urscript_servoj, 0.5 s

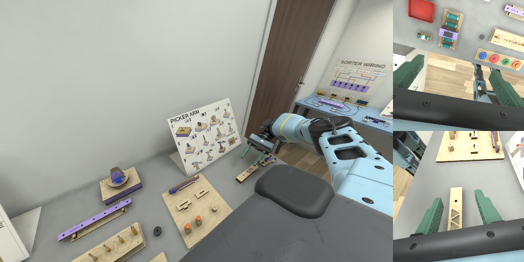R joints 87 73 -111 50 157 -99 41, 345 -539 80, -10 85 -52, 98 16 7, 54. L joints 5 128 24 102 130 -93 24, 373 400 418, 0 0 -100, 0 -100 0, 110. Torso joints 493. Base. Head -37 35. Camera 116 -53 579, 66 -49 -57, -60 -80 0
servoj([1.5160, 1.2732, -1.9298, 0.8673, 2.7367, -1.7313, 0.7160]) # right
rq_move(131) # right
servoj([0.0816, 2.2406, 0.4275, 1.7739, 2.2640, -1.6234, 0.4227]) # left
rq_move(0) # left
set_torso([0.493])
set_base([0.000, 0.000, 0.0000])
set_head([-0.6406, 0.6090])

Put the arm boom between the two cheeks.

servoj([1.2975, 1.2770, -1.7486, 0.7627, 2.7564, -1.7405, 0.7724]) # right
servoj([0.0747, 2.2416, 0.4262, 1.7747, 2.2630, -1.6200, 0.4226]) # left
set_torso([0.495])
